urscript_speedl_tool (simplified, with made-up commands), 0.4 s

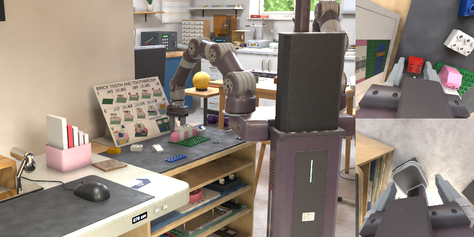R 613 463 2108, 0 100 -1, 99 0 -17, 94. L -3 572 2203, 0 100 0, 86 1 -51, 48. Base. Camera 1319, 0 23 97, 100 0 0

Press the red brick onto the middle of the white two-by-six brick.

right: speedl(in_tool([0.000, 0.000, 0.000, 0.00, 0.00, 0.00]), a=5)
right: rq_move(0)
left: speedl(in_tool([0.000, 0.002, 0.005, 0.00, 0.00, 0.00]), a=5)
left: rq_move(125)
set_base([0.000, 0.000, 0.000])
